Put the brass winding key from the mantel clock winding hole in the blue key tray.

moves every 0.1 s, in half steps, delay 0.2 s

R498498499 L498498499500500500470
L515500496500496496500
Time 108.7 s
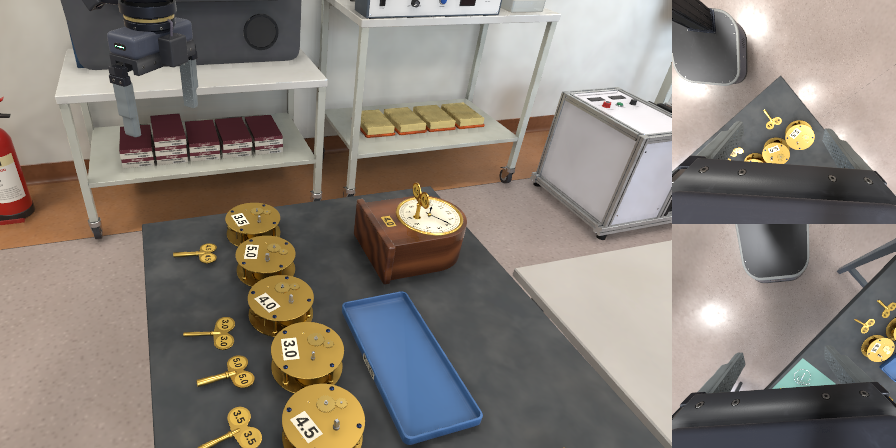C536 R442573274500600500544500590110e374491244 L442584423500600500544500590110e390483382

L542502491499490488500
R496500498 L571502485500484482500
L594504482499478478500
L607504479499474473500
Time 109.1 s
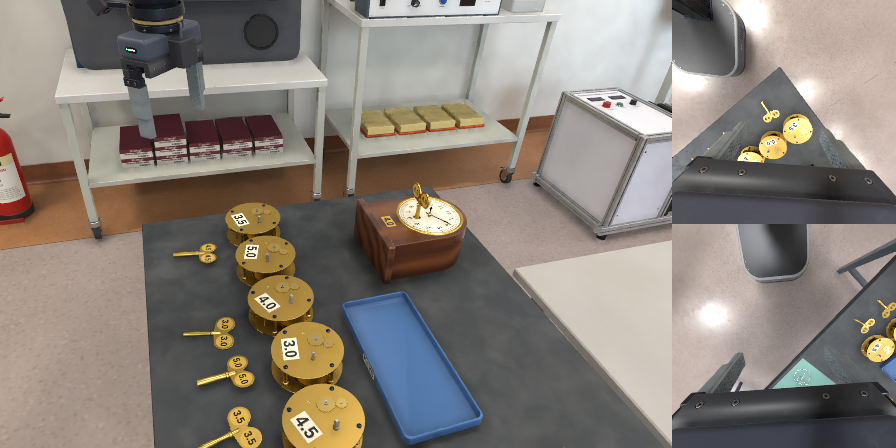C536 R443573274500600500544500590110e374491244 L451584422507600500538498593086e393484383

L611506479498474471500
L611506479498474471500
L612506482498474471500
L612506482498474471500
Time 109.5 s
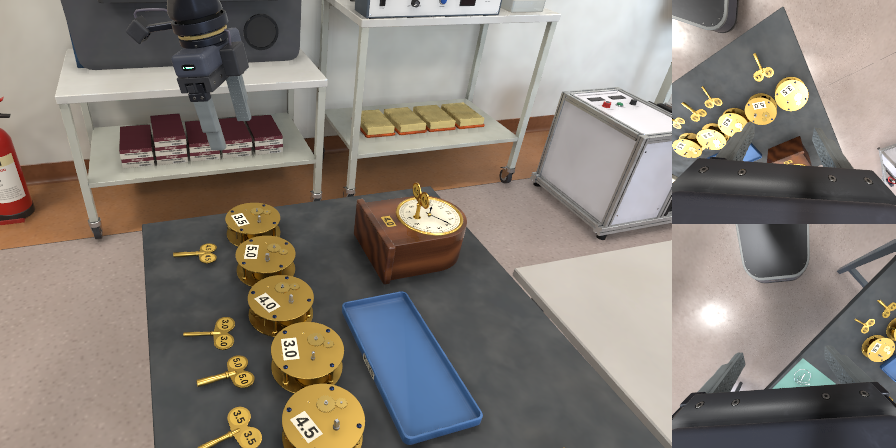C536 R443573274500600500544500590110e374491244 L474586418525597502519493598080e400487386

L611508484498474471500
L609510485500474471500
L610512487500474471500
L608516491500474471500
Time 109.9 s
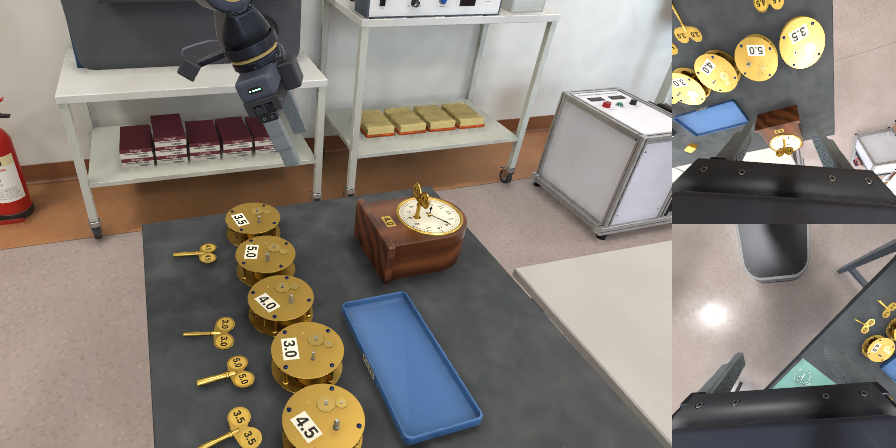C536 R442573274500600500544500590110e374491244 L497588414543590507499493600080e411492386

L607520493498474471500
L603526497498474471500
L596530503500474471500
L574532506500478476500
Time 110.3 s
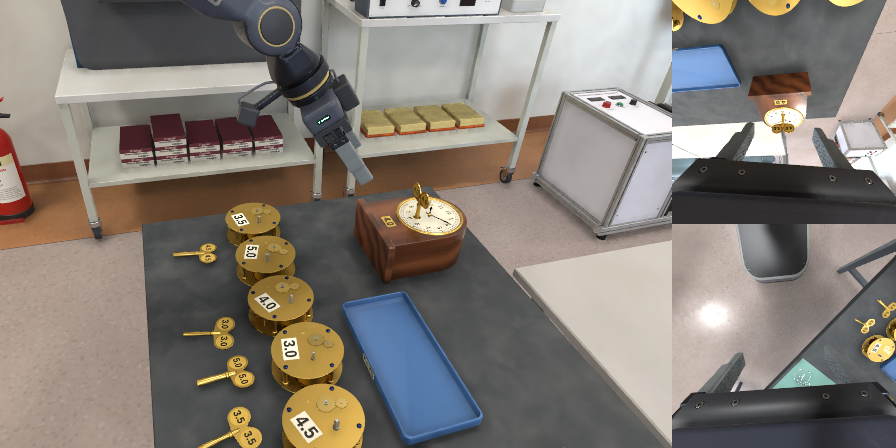C536 R443573274500600500544500590110e374491244 L520593413558580515479497598080e425500384

L554528508500484482500
L529520509501490489500
L511508505
hold
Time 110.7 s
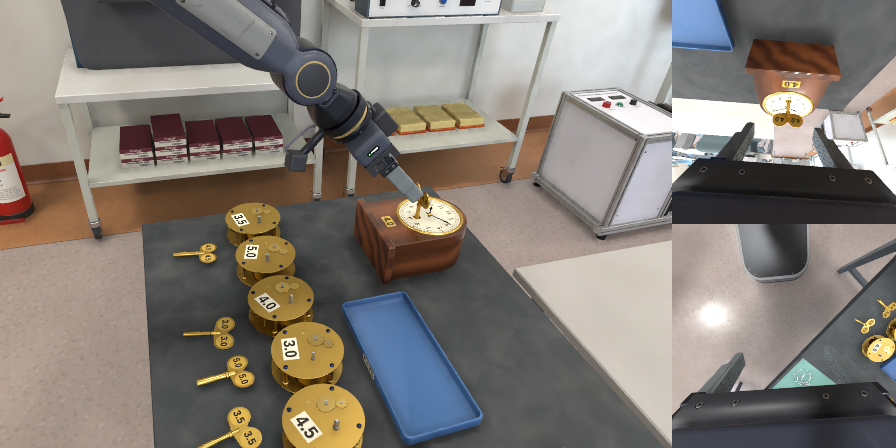C536 R443573274500600500544500590110e374491244 L533599414565573522467500594080e436508380

L497496501501500498500
hold
hold
L503504504
L511516510
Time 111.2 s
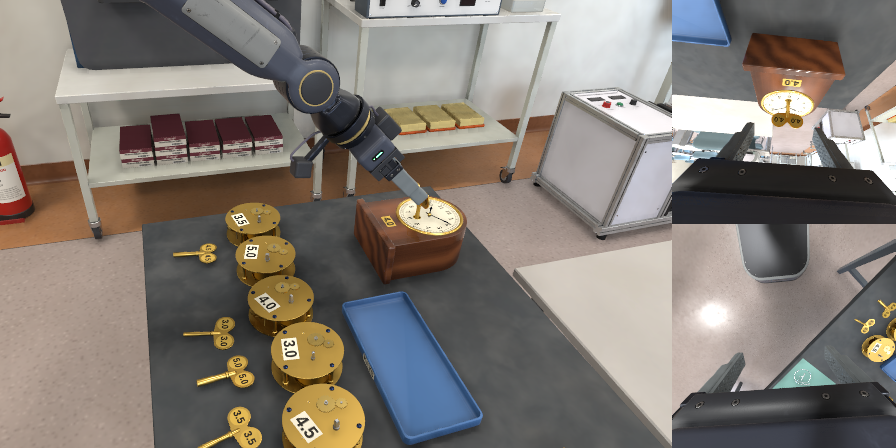C536 R442573274500600500544500590110e374491244 L533599415566572523467500594080e436509380

L520526514
L524530515
L523528513
L517522510500502500465
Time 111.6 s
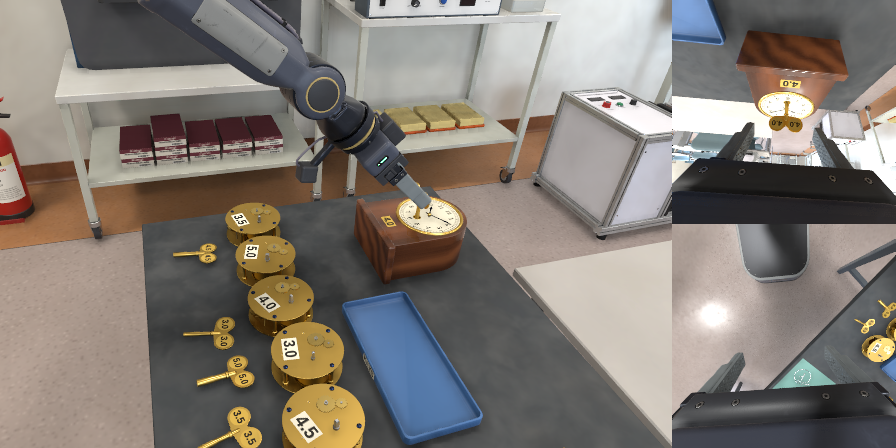C536 R443573274500600500544500590110e374491244 L536603417566572523467500594080e440514382

L511512505
L503502504501500498500
L501498498
hold
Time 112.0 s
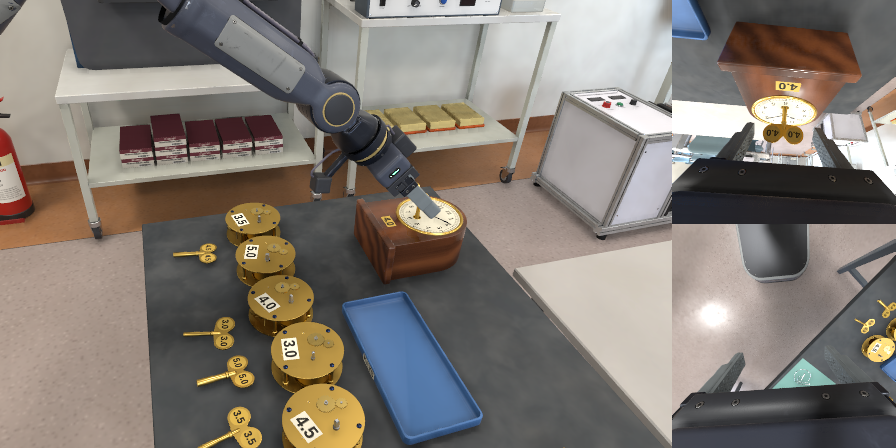C536 R443573274500600500544500590110e374491244 L540608419566572522468500595080e442519384

hold
hold
hold
hold
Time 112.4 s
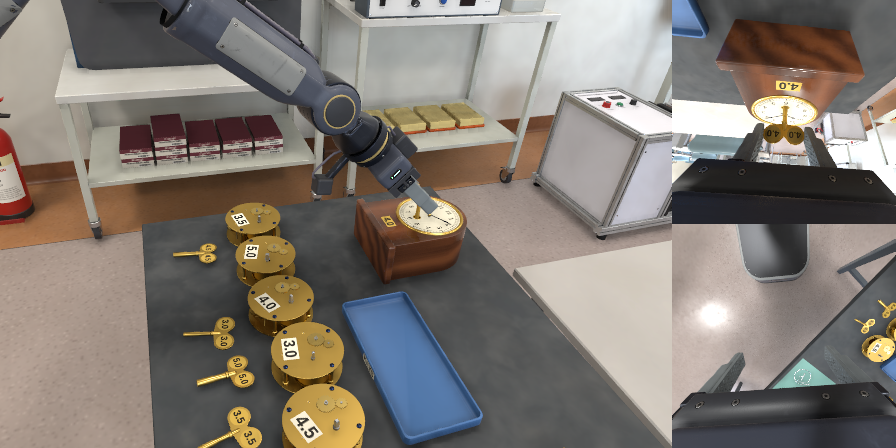C536 R443573274500600500544500590110e374491244 L540608419566572523467500594054e442519384

hold
hold
L496496498
L495496497
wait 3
L496492498
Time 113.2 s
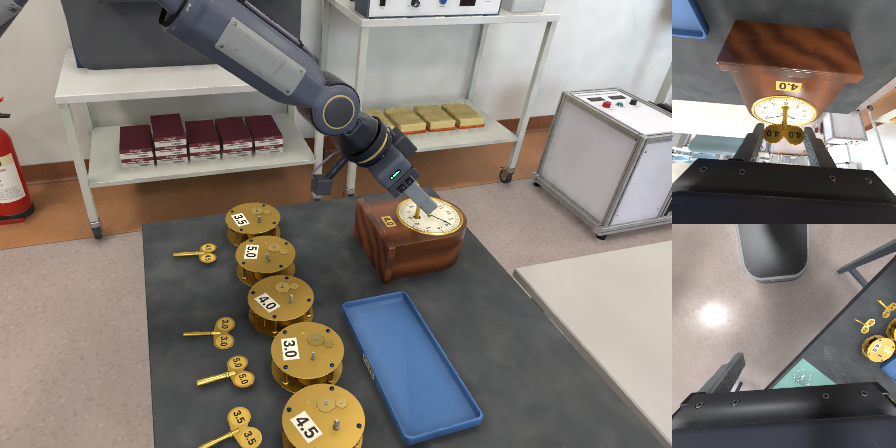C536 R443573274500600500544500590110e374491244 L540608419566572523467500594054e442519383

L496486498
L496478498
L496472498
L498470499
L498466499499500502500
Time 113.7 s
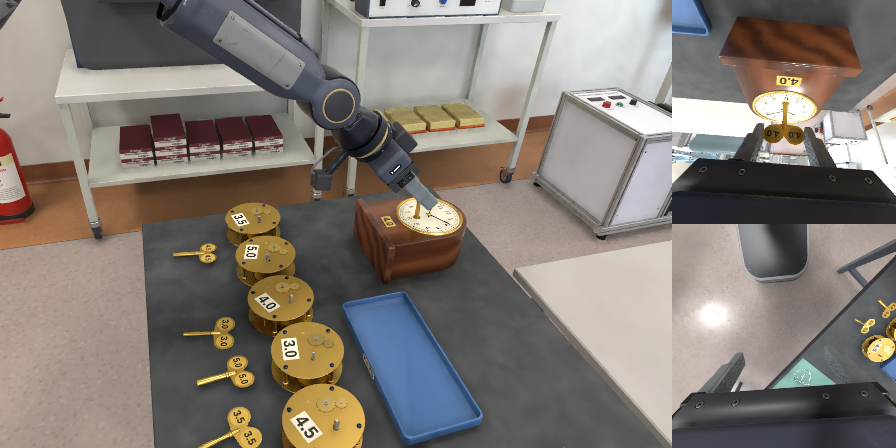C536 R442573274500600500544500590110e374491243 L540605418566572523467500595054e441517383

L494466493498500508500
L494466480496500514500
L489474453492500523500
L485482429490500531500
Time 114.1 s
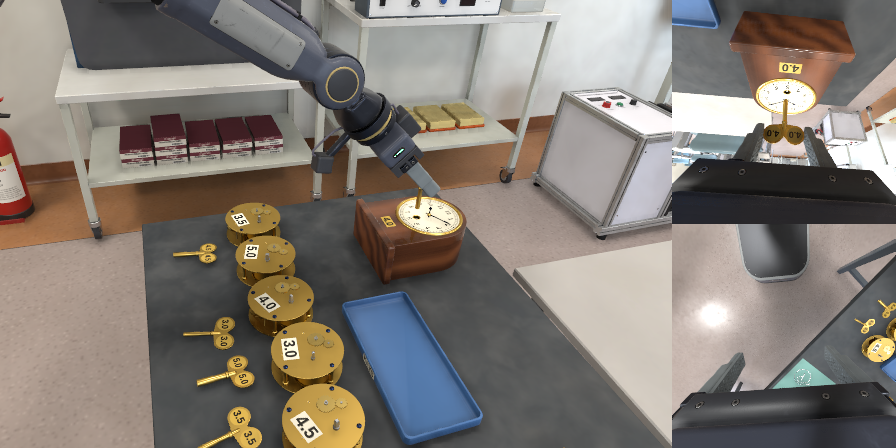C536 R442573274500600500544500590110e374491244 L539598417562575521467500595054e440513380

L481492407488500534500
L478506395488500534500
L476518391489500532500
L478526392490500531500
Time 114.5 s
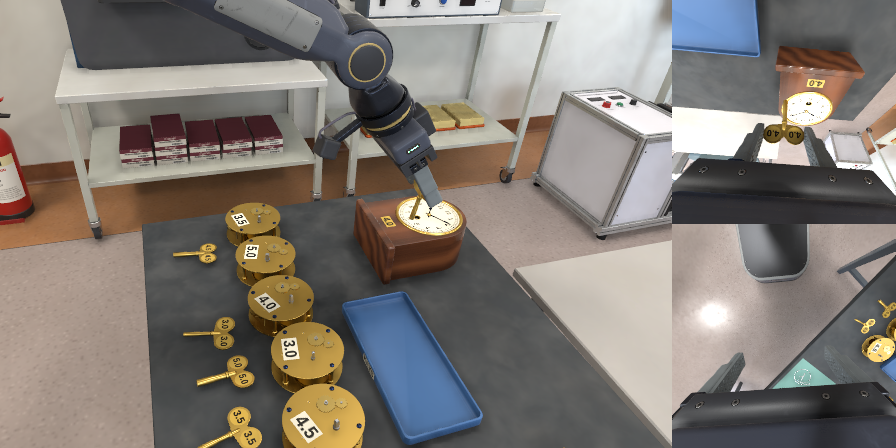C536 R443573274500600500544500590110e374491244 L536597399544589515468500595054e442512371

L478536397491500529500
L479546399491500529500
L482552412489502528500
L484554426490502526500
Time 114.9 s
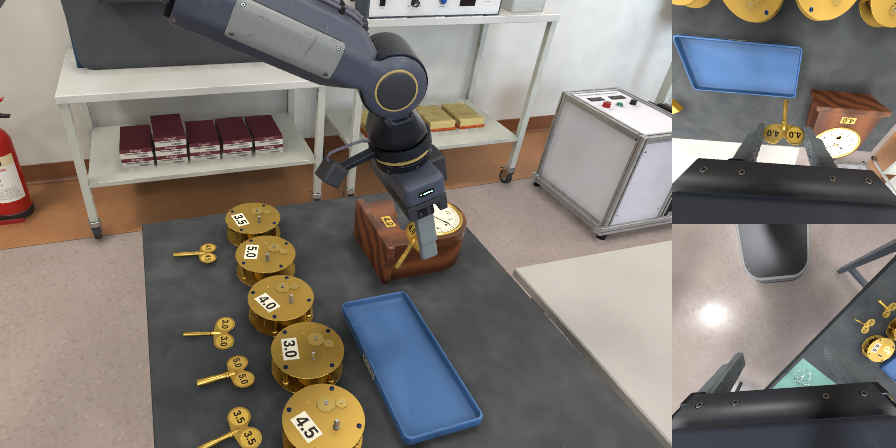C536 R443573274500600500544500590110e374491244 L532605378524597509467499595054e447517362

L487552448492500523500
L491540467492500516500
L493524486
L495508496499500502500
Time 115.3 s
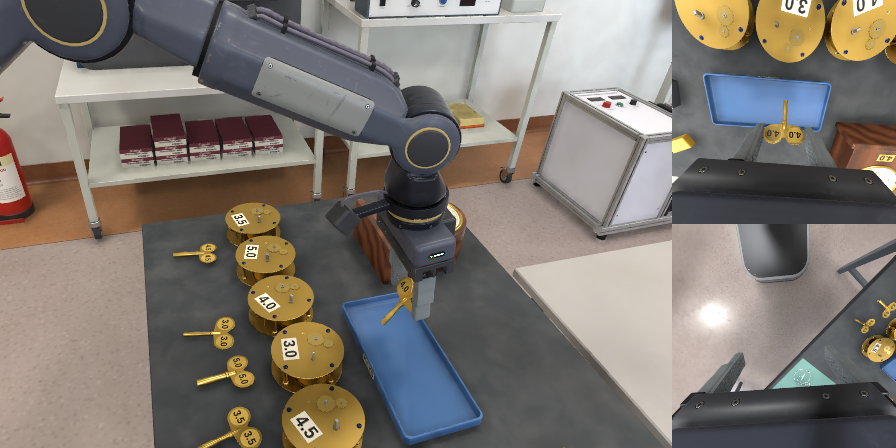C536 R443573274500600500544500590110e374491244 L530616366507600503468500595054e452528358

hold
hold
L495508497
L491522496500498500500
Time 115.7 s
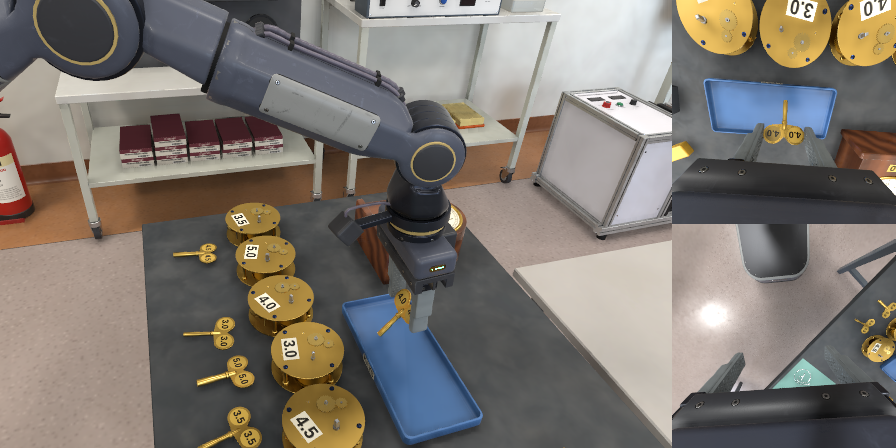C536 R442573274500600500544500590110e374491244 L530617366506600502468500595054e453529358

L491532496
L496532500
L505532503
L515528505
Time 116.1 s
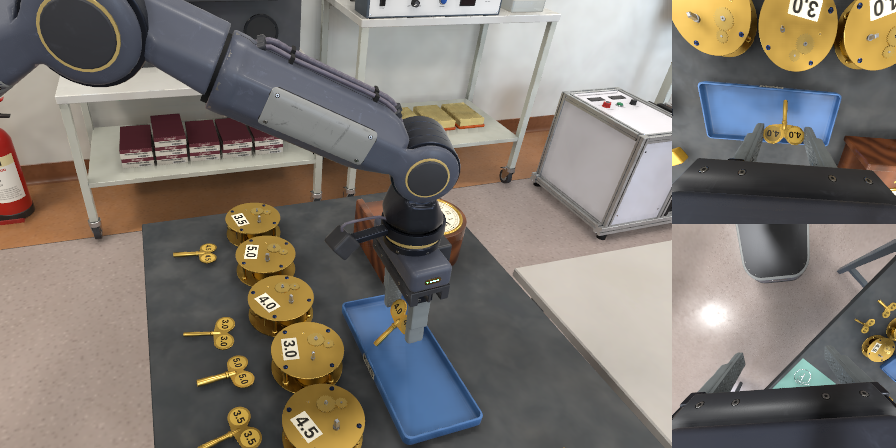C536 R443573274500600500544500590110e374491244 L529623365506600502467500594054e454531358

L517528506
L514528507
L510522502
L506518501
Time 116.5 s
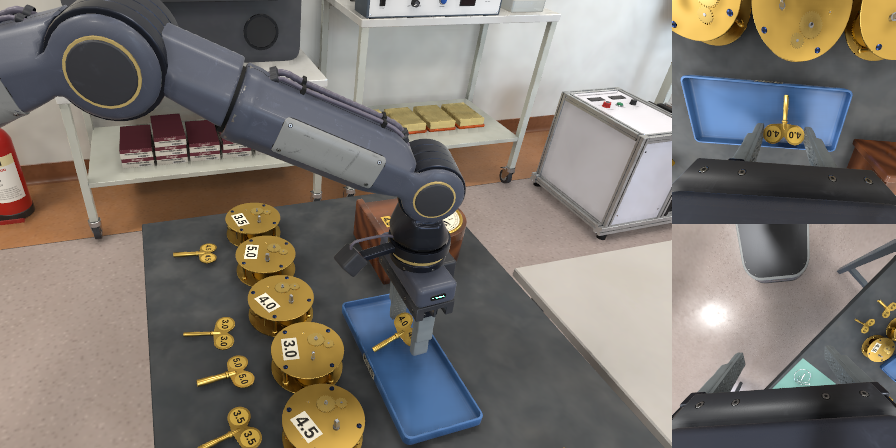C536 R443573274500600500544500590110e374491244 L532629367506600502467500595054e456540359

L500510500
hold
L498496499501500498500
L498496499
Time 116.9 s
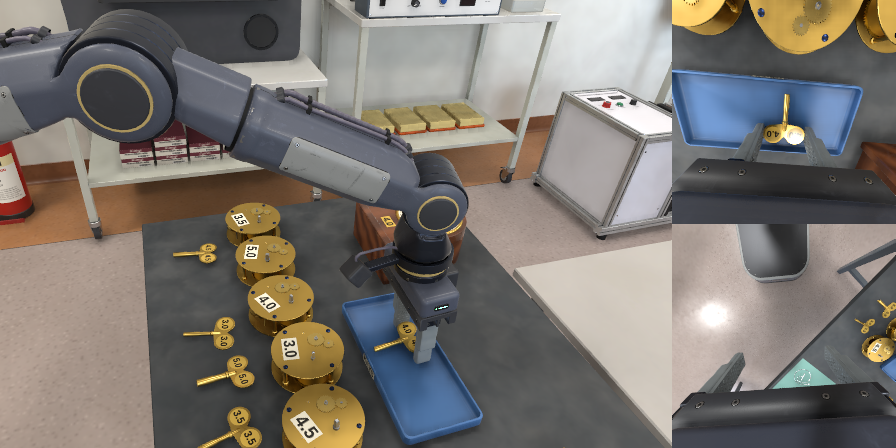C536 R443573274500600500544500590110e374491244 L533632367506600502467500594054e457543359

hold
L496498500500500500520
hold
L498496499
hold
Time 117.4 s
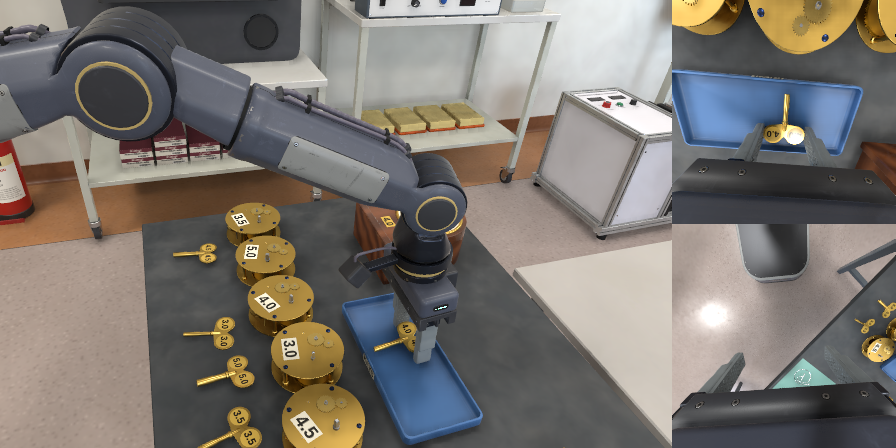C536 R442573274500600500544500590110e374491244 L533632367506600502467500595054e457543359

hold
hold
L496494498500500500537
L496478498
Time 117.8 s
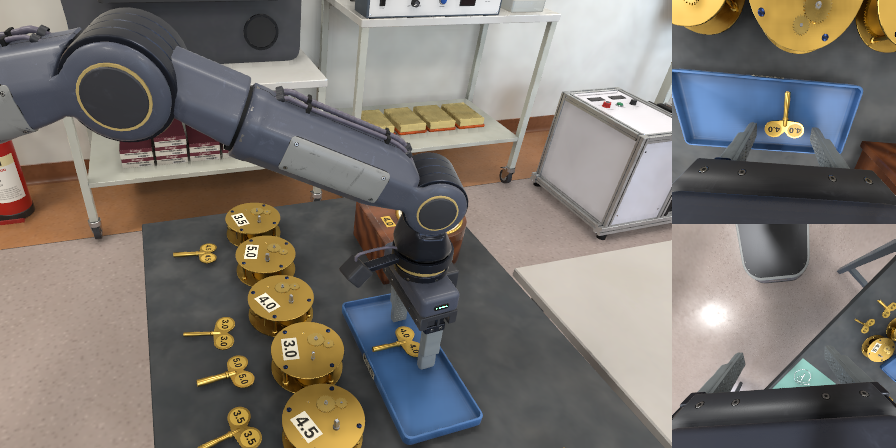C536 R443573274500600500544500590110e374491244 L533632367506600502467500595074e457543359

L495454497
L488426497
L478408494
L469400490
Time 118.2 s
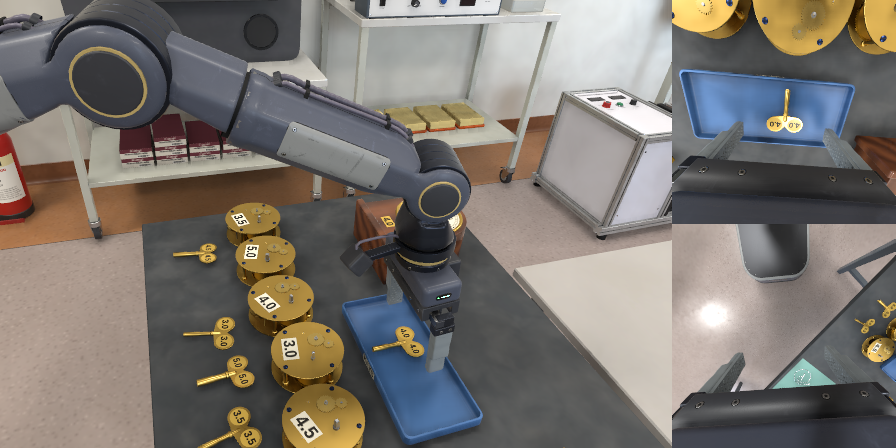C536 R443573274500600500544500590110e374491244 L533624367506600502467500594110e455537359

L462402487
L462426487500500500500
L468448489
L479472492
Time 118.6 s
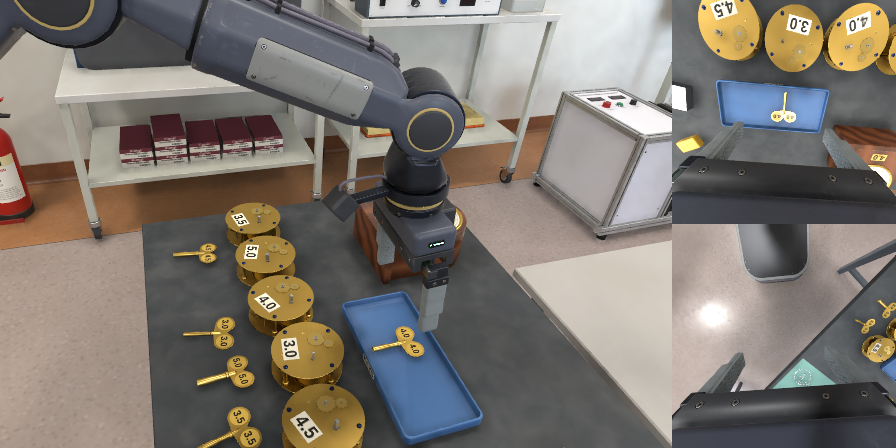C536 R442573274500600500544500590110e374491244 L526605364507600502467500595110e448520358

hold
hold
hold
hold
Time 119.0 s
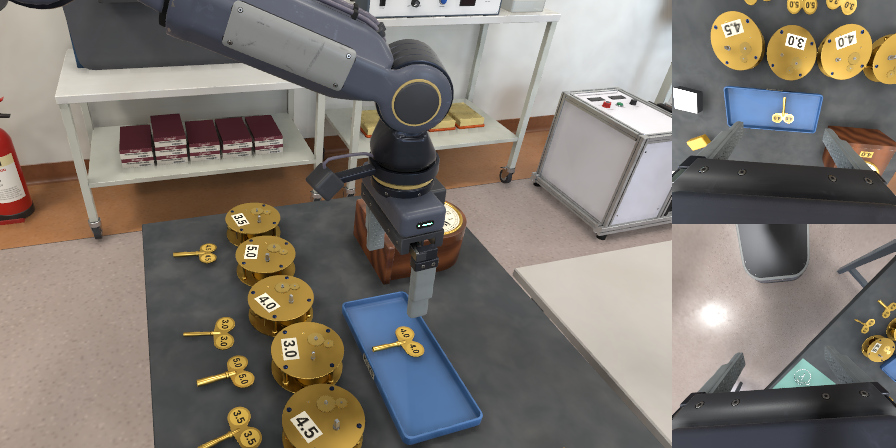C536 R443573274500600500544500590110e374491244 L524602364507600502467500594110e446516358

hold
hold
hold
hold
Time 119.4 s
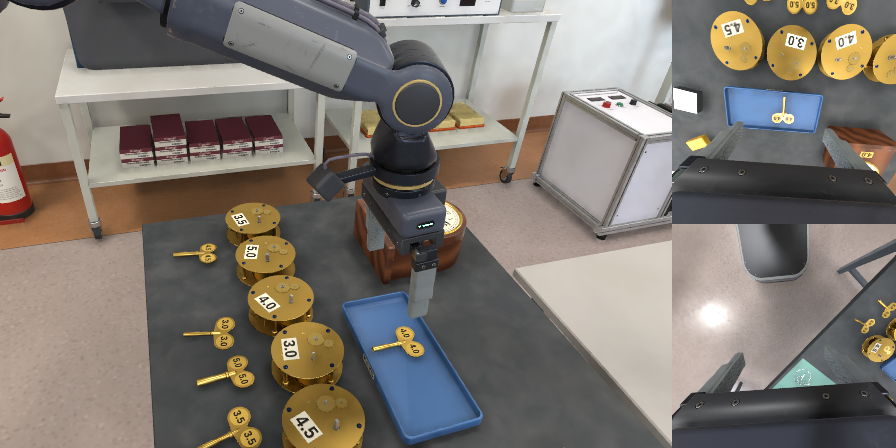C536 R443573274500600500544500590110e374491244 L524602364506600502467500594110e446516358

hold
hold
hold
hold
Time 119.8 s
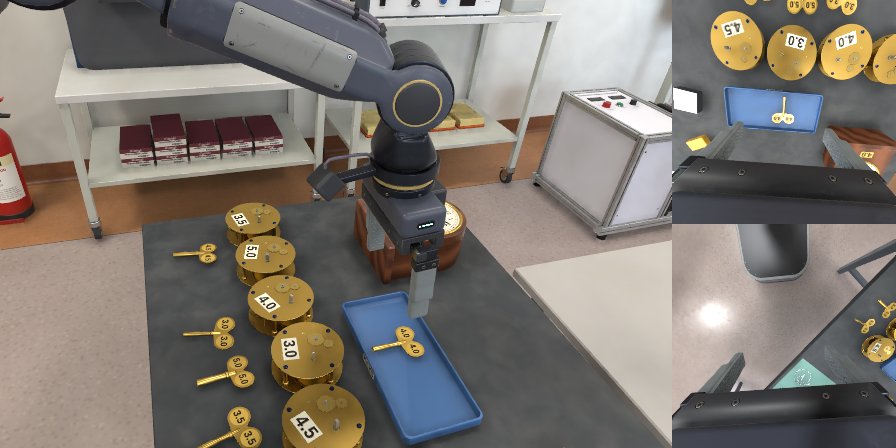C536 R443573274500600500544500590110e374491244 L524602364506600502467500594110e446516358

done
